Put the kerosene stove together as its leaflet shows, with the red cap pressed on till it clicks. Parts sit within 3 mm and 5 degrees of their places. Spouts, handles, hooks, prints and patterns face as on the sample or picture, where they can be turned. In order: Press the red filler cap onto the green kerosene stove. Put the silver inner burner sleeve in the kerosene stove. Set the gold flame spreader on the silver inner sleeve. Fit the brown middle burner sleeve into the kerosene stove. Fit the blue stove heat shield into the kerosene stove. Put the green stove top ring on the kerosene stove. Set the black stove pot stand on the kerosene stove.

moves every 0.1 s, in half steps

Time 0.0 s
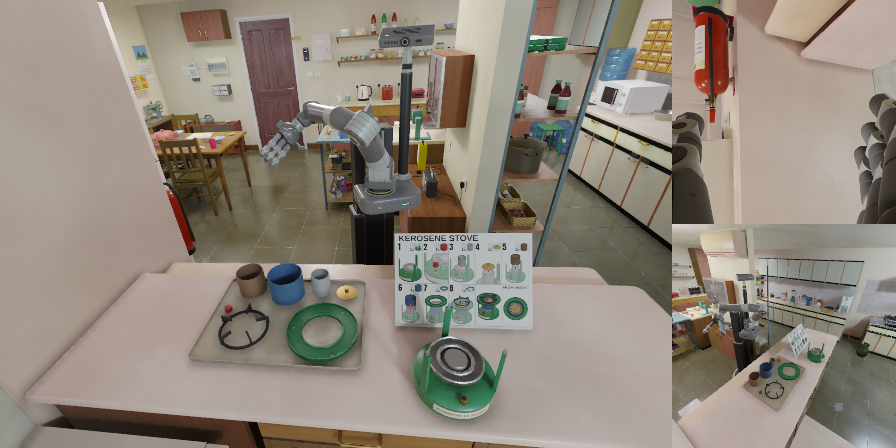C530 R413614607422554469530489405152t500408676i530590678m500590678r470590678e517577542

hold
R500496500
R500486500e500486500
R500472500e500472500
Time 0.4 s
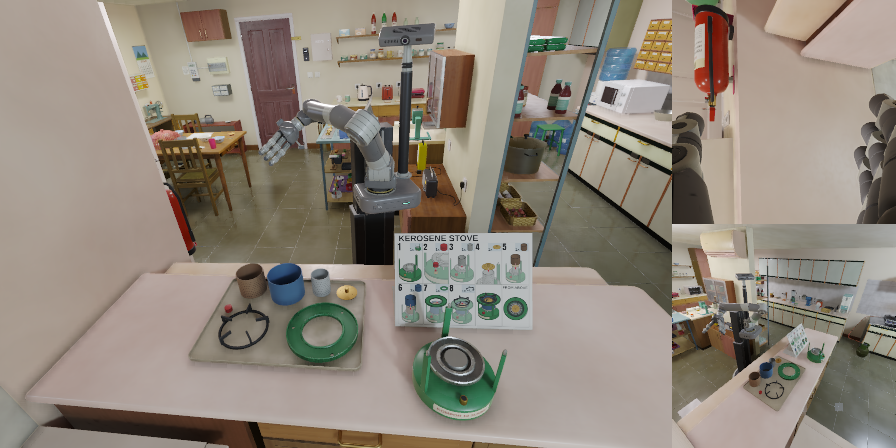C530 R412611606422554469530489405152t500408676i530590678m500590678r470590678e517575542

R500462500e500462500
R500454500e503458501
R500452500e503458501
R501458502e500460500
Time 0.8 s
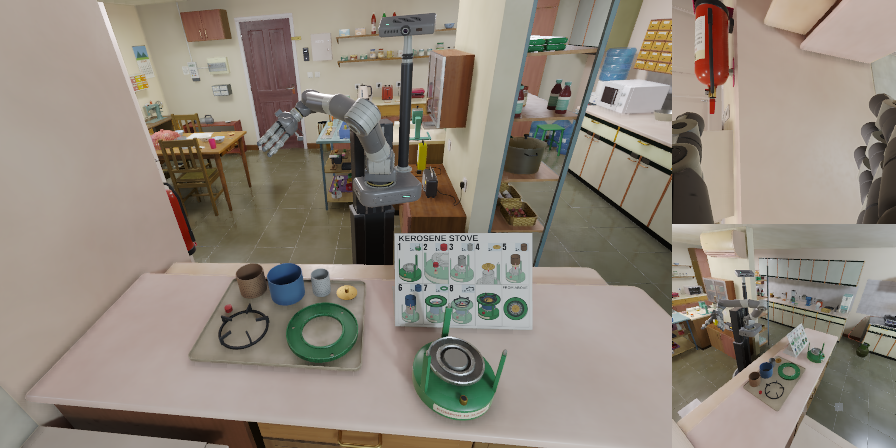C530 R412601607422554470530489405152t500408676i530590678m500590678r470590678e517566543

R500462500e500460500
R500462500e500460500
R502460499e500460500
R500458500e500460500
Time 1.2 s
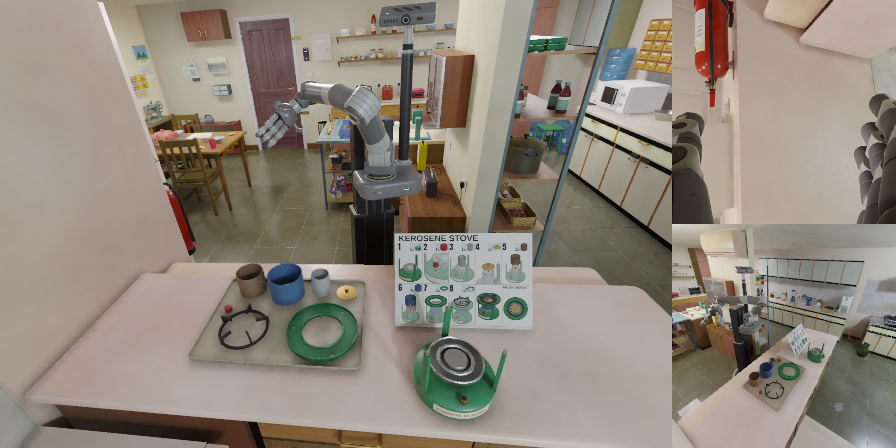C530 R413592607422554470530489405152t500408676i530590678m500590678r470590678e517557543

R500460500e500460500
R500462500e500460500
R500462500e500460500
R500462500e500462500
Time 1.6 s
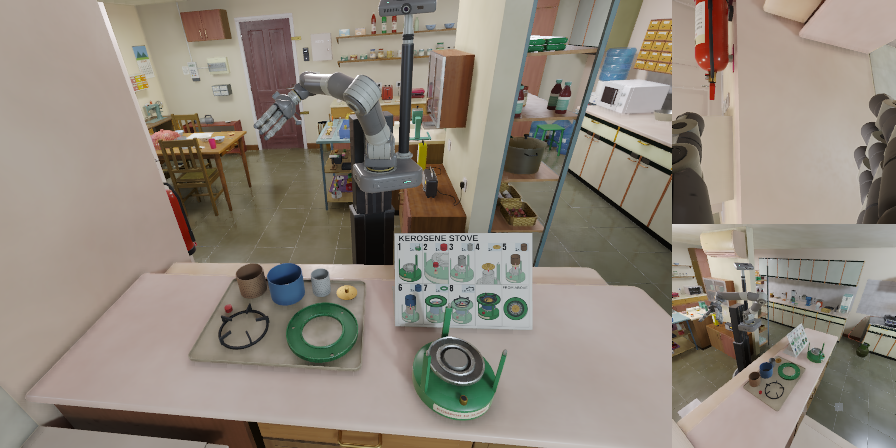C530 R413583606422554470530489405152t500408676i530590678m500590678r470590678e517548543

R500464500e497464499
R500474500e495464497
R500488500
hold
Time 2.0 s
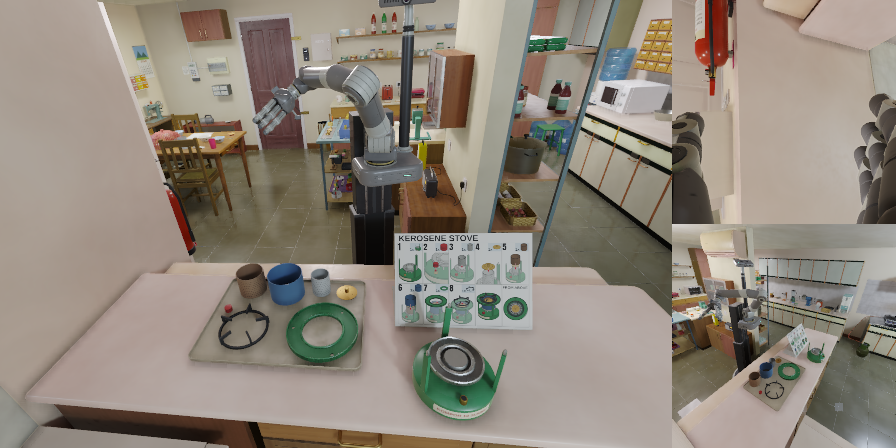C530 R412579607422554470530489405152t500408676i530590678m500590678r470590678e517541542

hold
hold
hold
hold
B500500505
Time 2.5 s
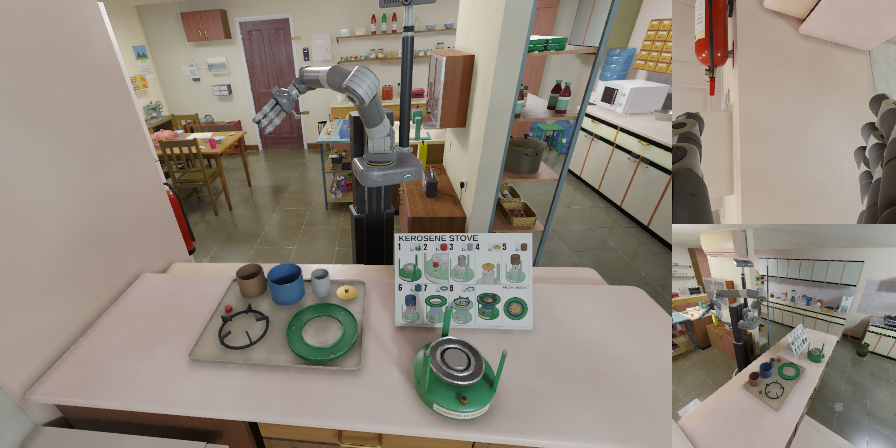C530 R412579606422554469530489405152t500408676i530590678m500590678r470590678e517542542

B500500518
B500500534
B500500547
R501498498 B500500557
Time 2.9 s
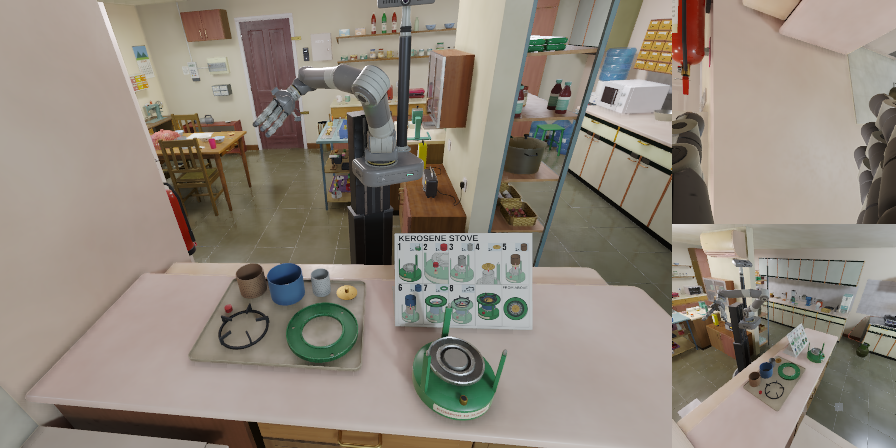C530 R416579592426554461540489409152t500408676i530590678m500590678r470590678e525542541

B500500565
R502500500 B500500568
R502500500 B500500568
B500500564
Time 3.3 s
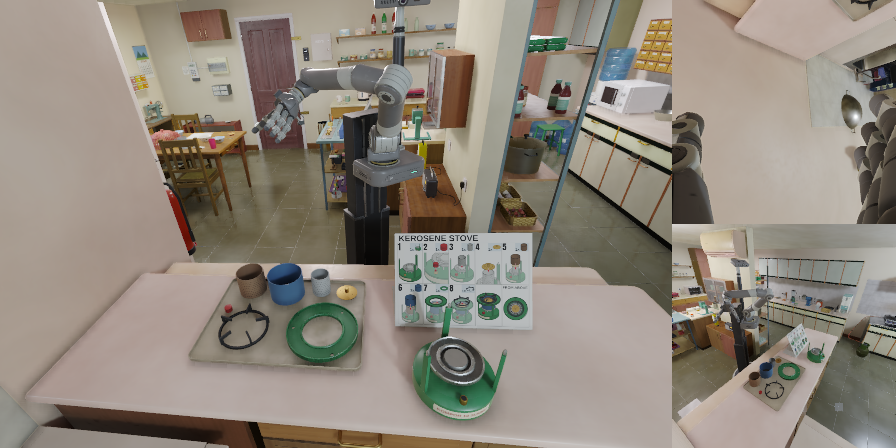C530 R426579567436554446558489420152t500408676i530590678m500590678r470590678e543542540

B500500556
B500500544
B500500530
R498500502 B500500515
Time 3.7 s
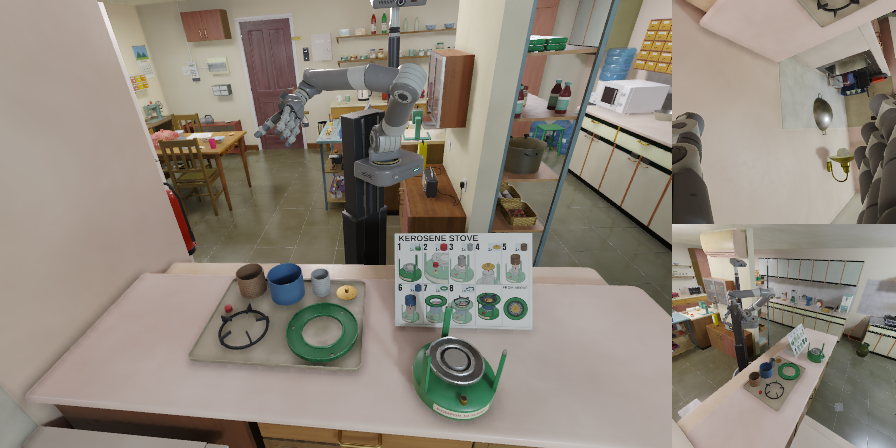C530 R434579554443554439568489427152t500408676i530590678m500590678r470590678e555542541

R498500504 B502500500
B508500487
B516500473
R502500496 B524499461
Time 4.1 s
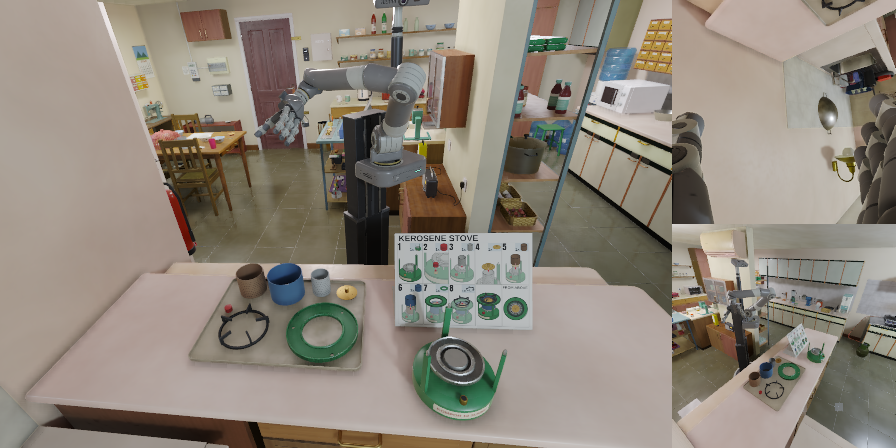C530 R432579556440554442564489424152t500408676i530590678m500590678r470590678e554542538

B530499450
R498500500 B535498443
B540498435
B543497430
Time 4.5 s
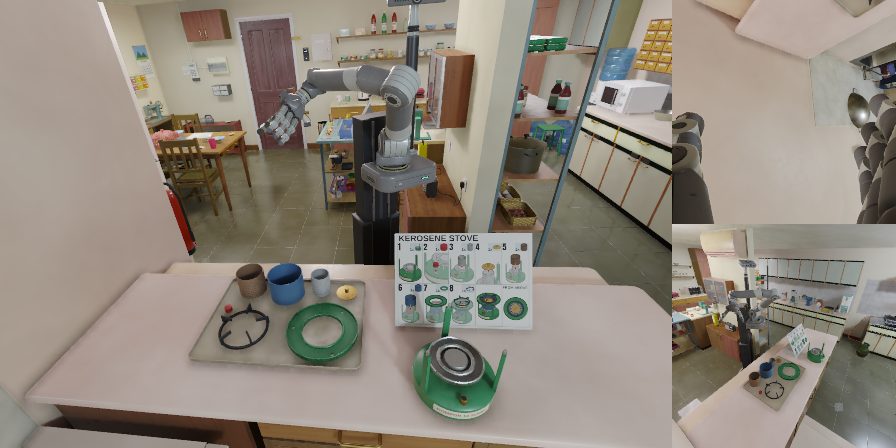C530 R430579563430554454549489413152t500408676i530590678m500590678r470590678e546541524

B545497427
B546497427
B545497429
B542497432
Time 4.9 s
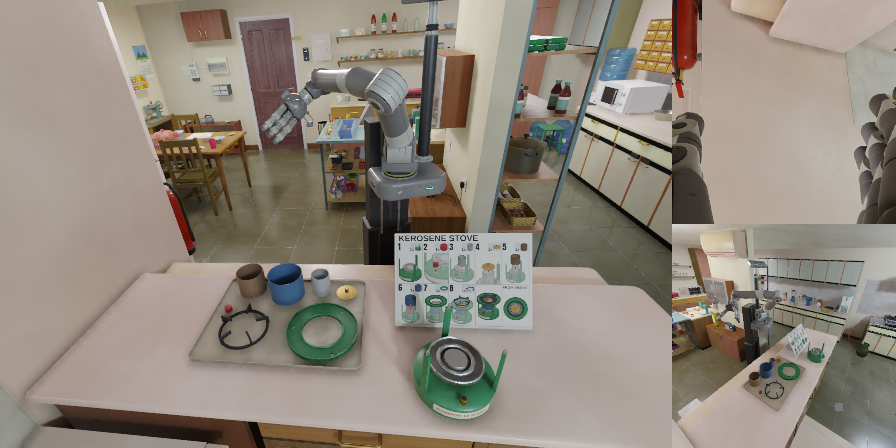C530 R428579571421554471528489404152t500408676i530590678m500590678r470590678e533541507

B538497438
B533498447
B527498458
B521499468
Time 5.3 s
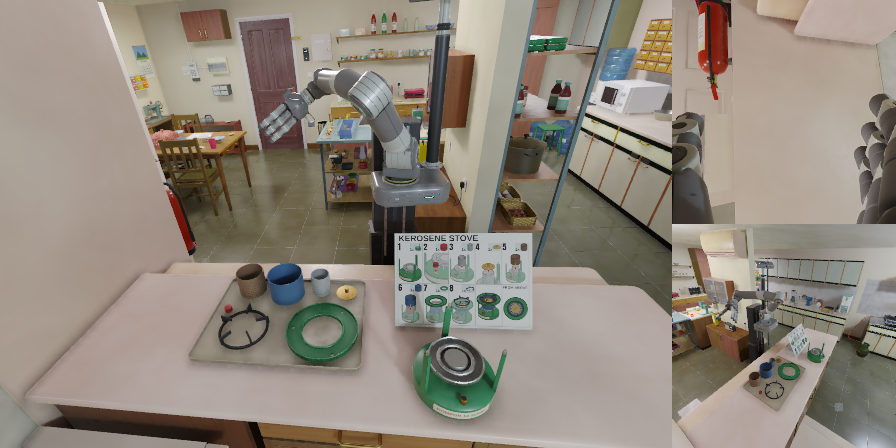C530 R428579577417554484512489401152t500408676i530590678m500590678r470590678e520541497

R501500502 B513499479
R500500500 B506499491
hold
R501498502
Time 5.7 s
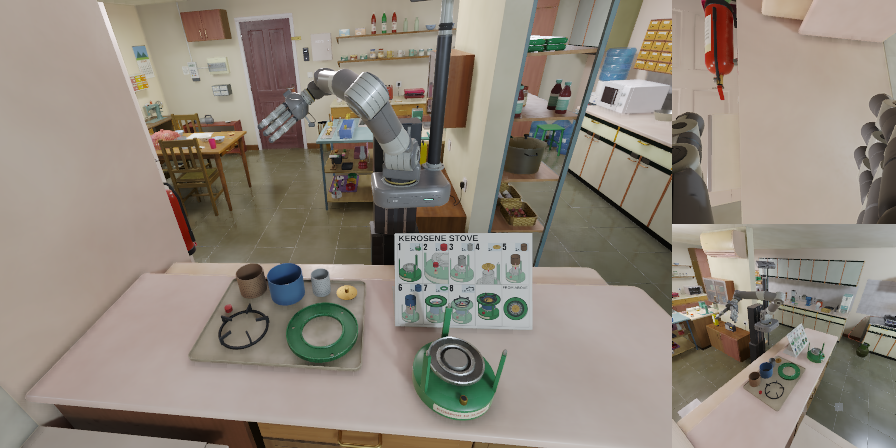C530 R428579578417554486510489401152t500408676i530590678m500590678r470590678e517542494

hold
hold
R490492499498502504500 B500500500
R479482496495506507500
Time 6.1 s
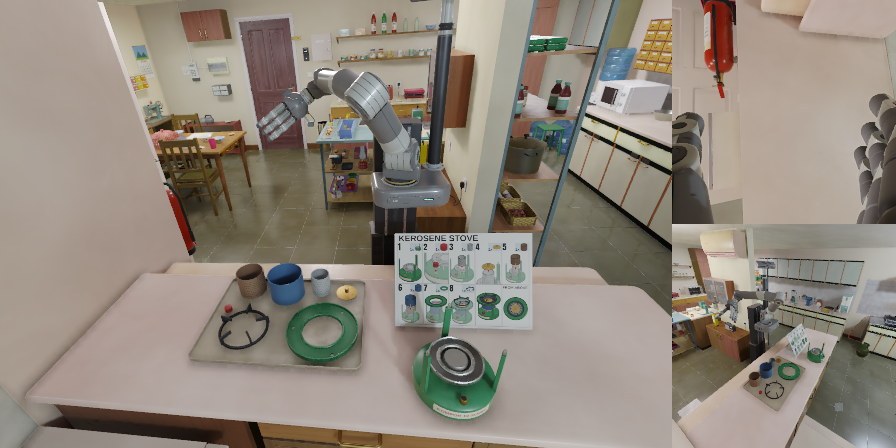C530 R427577578416552486509488401152t500408676i530590678m500590678r470590678e518541494

R465470492491512512500
R453458486487514517500
R448450482482516522500
R446444483479518524500e508518477
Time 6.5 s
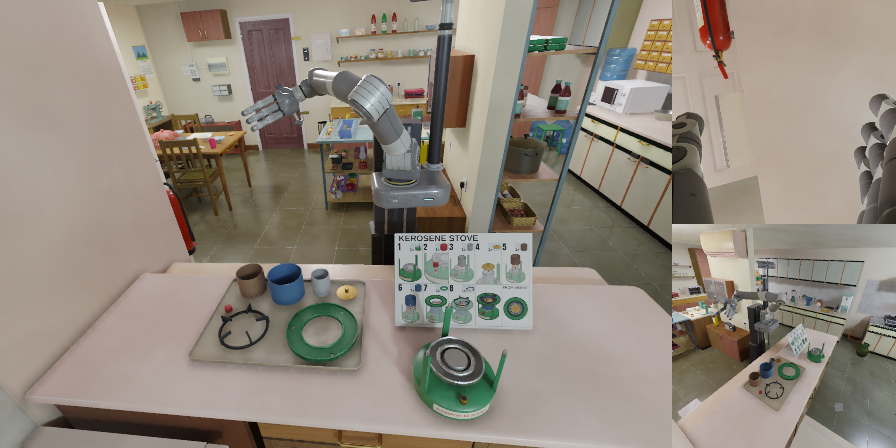C530 R416567575409539491500477403152t500408676i530590678m500590678r470590678e520543491

R450444478476518523500
R453446474476518523500
R458448476474518522500
R464450474473516520500
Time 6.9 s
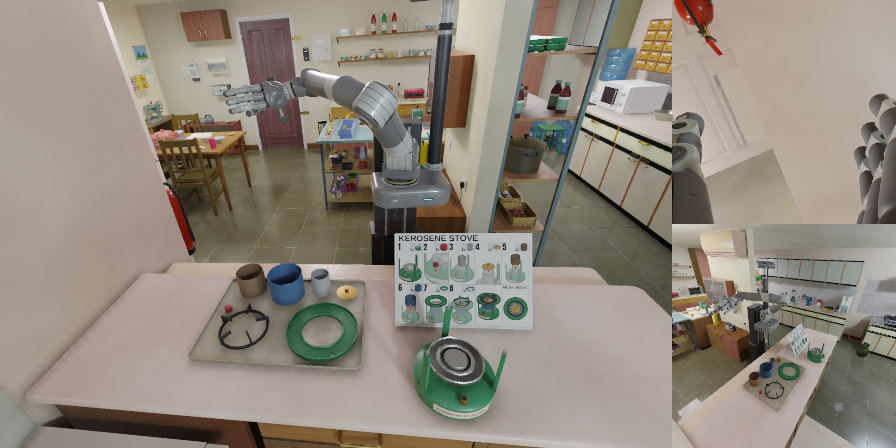C530 R406555569403523498492457410152t500408676i530590678m500590678r470590678e522547487

R469454474473514520500e514522476
R471458470472514519500e513526474
R475462468471514517500e518522476
R480466465470512515500e522518478
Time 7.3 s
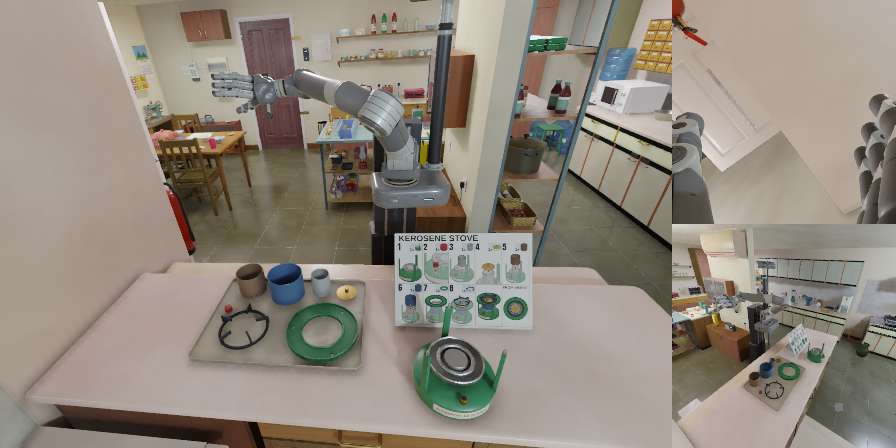C530 R399545563401510505490437423152t500408676i530590678m500590678r470590678e526551482

R485470465469512513500e524516482
R486474464469510513500e526516481
R488480463468510512500e529512483
R490482462467510510500e533508486
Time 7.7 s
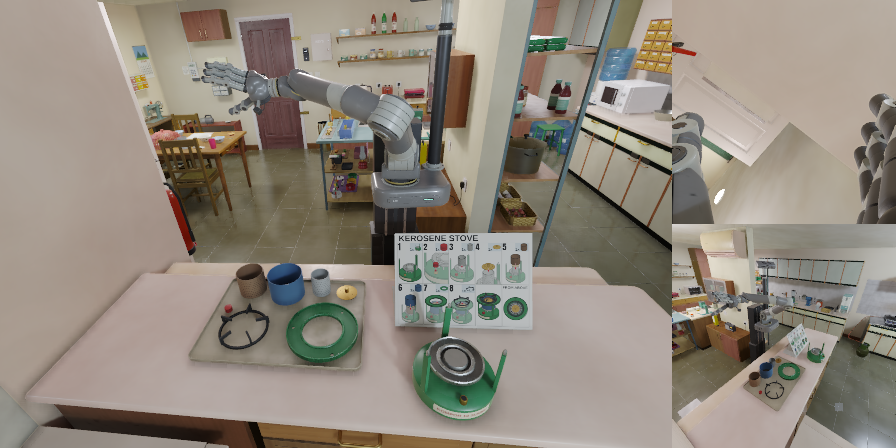C530 R396540555401503511491418443152t500408676i530590678m500590678r470590678e532554478

R495486459467510507500e537504488
R497492455466510506500e542500489
R500498452465508504500e546494496
R503502450465506504500
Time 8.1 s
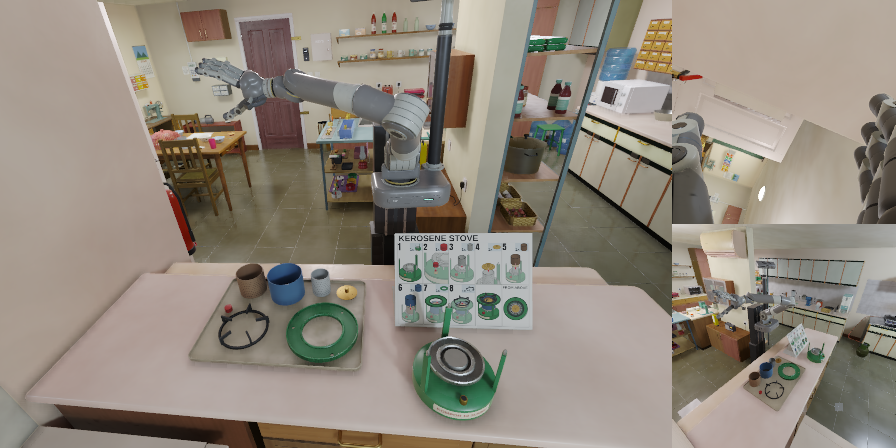C530 R396539545401503517491406468152t500408676i530590678m500590678r470590678e541553476

R505506449464506502500
R508508445465506499500
R513514442466506497500
R515518443466506497500e569426564
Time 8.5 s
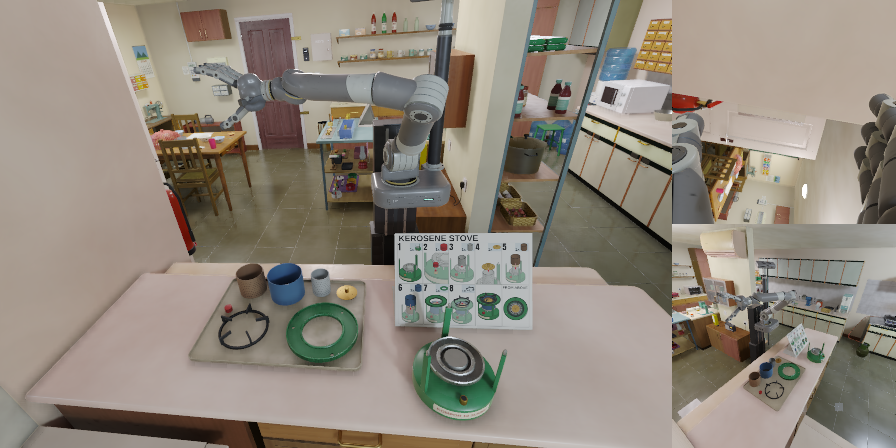C530 R398541532402509520490401496152t500408676i530590678m500590678r470590678e556544482

R512516452473504497500e555420579
R510510464482502497500
R507510473485502495500e525416612
R508512470486502496500e513428608
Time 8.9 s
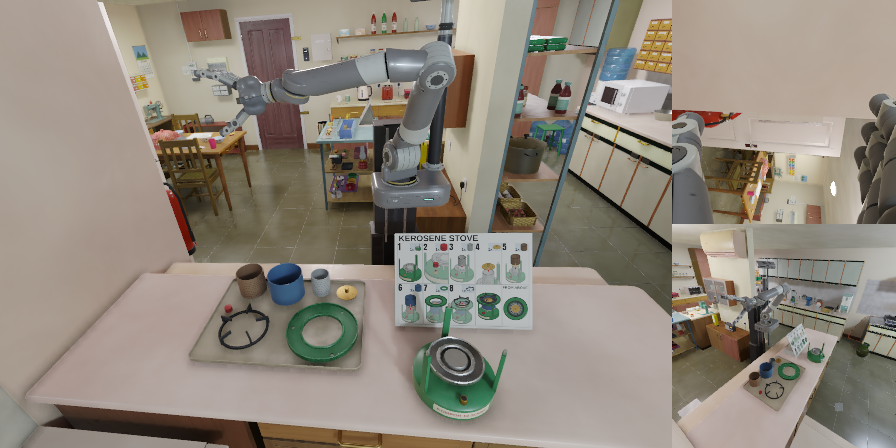C530 R400544524403514520488401511152t500408676i530590678m500590678r470590678e565527502

R511514466485502497500e506452582
R518520448477502492500e503462574
R529530426470502487500e501466571
R538536418467502487500e502474559
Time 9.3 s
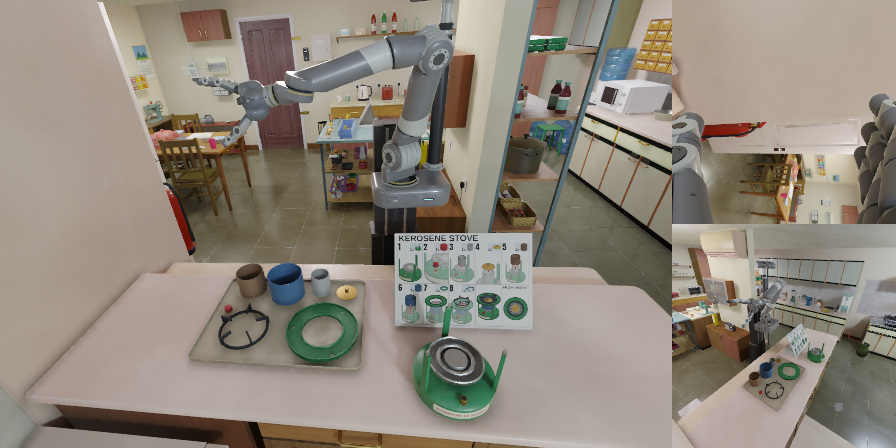C530 R405550511405524518482406530152t500408676i530590678m500590678r470590678e566517519

R543536415469502486500
R547536413470502485500
R550536414472500484500
R554532418474500483500
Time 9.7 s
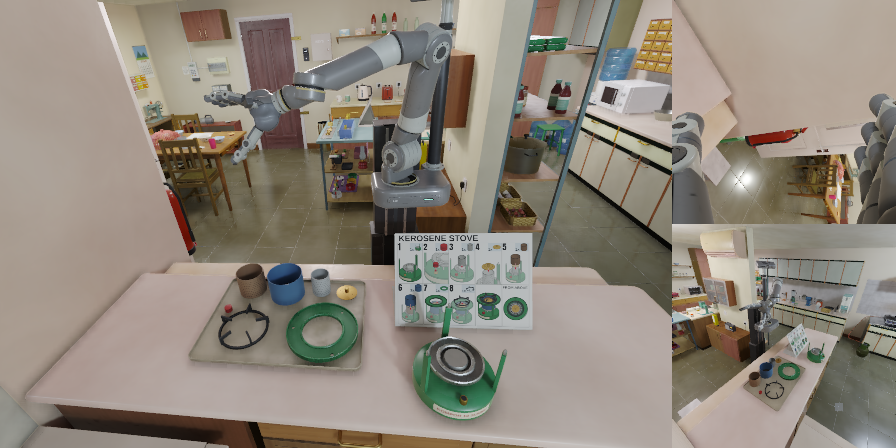C530 R417558491408538512472418551152t500408676i530590678m500590678r470590678e567515526

R556532421476500482500e491490533
R559530422477498481500
R562530423480498481500
R566528425482498480500
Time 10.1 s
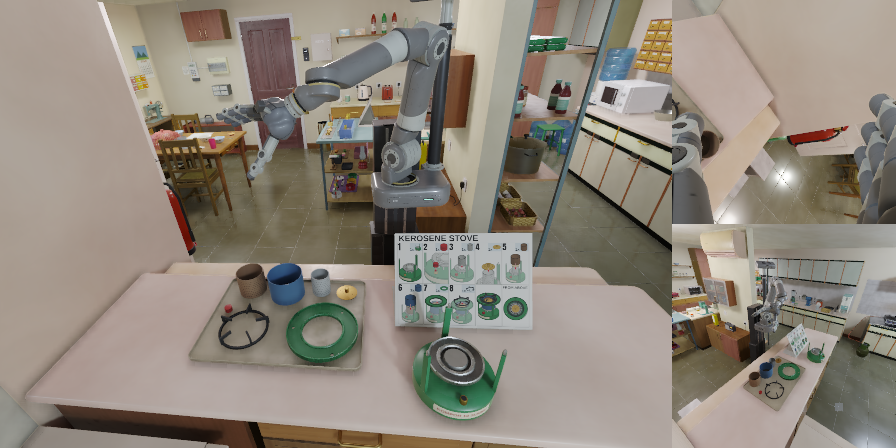C530 R431565474415552504462432563152t500408676i530590678m500590678r470590678e566513531

R570526425485496481500
R571526431485496481500
R573524435485496481500e491494517
R576522436486496480500e489494518
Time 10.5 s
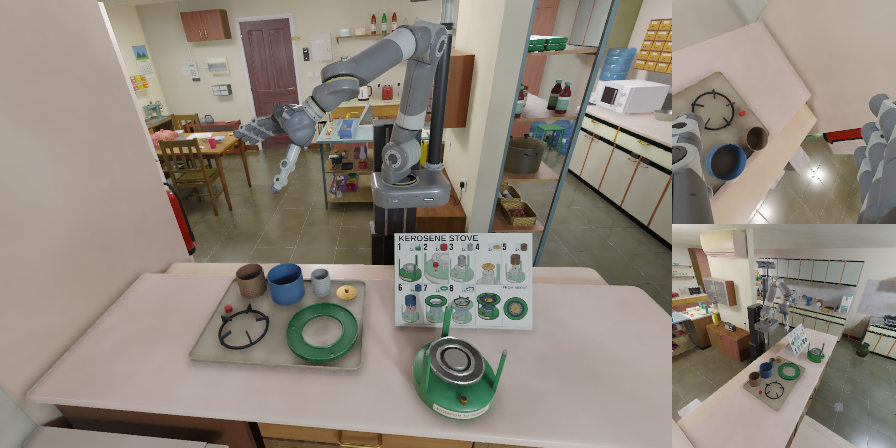C530 R447571458423563494451447569152t500408676i530590678m500590678r470590678e566512534

R580520438488496479500e493496511
R581520440489496481500e496498509
R584518442491494480500
R586516446491494480500
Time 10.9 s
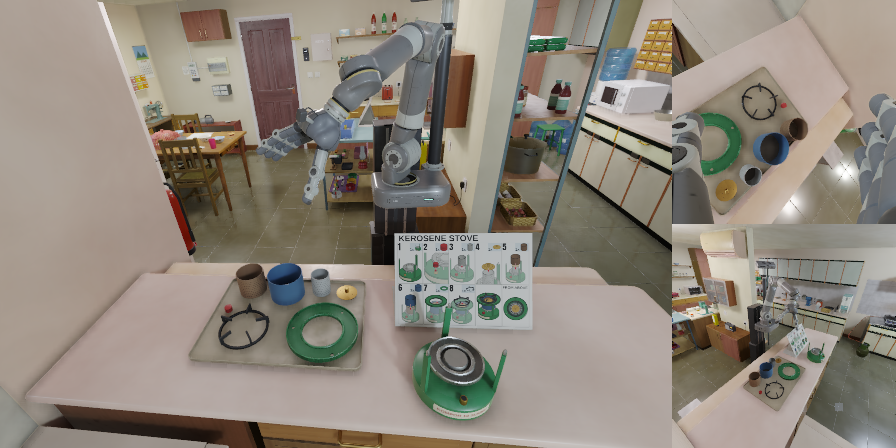C530 R467576444434574486442460571152t500408676i530590678m500590678r470590678e565512536

R587514450492494482500
R590512453493494481500
R594512455493492481500
R594510460493492481500
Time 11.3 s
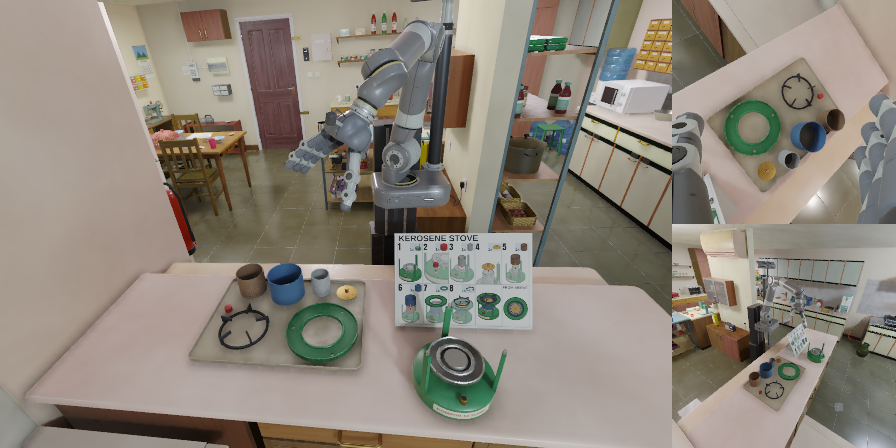C530 R488579433445581479434473570152t500408676i530590678m500590678r470590678e566512537

R595508464495492480500
R596506466498492480500
R599506468497492483500
R600504473497492483500
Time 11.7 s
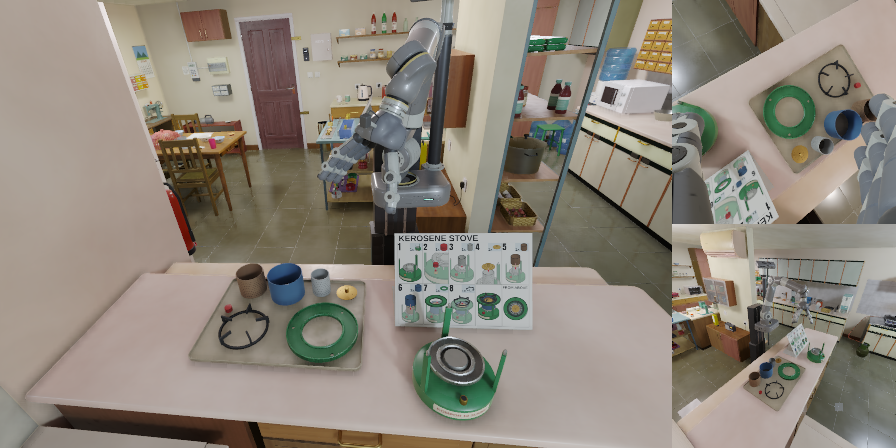C530 R510580426458587474427484566152t500408676i530590678m500590678r470590678e566512538

R598502478498492480500
R600502482499490482500
R601500483500490484500
R594498487500490484500
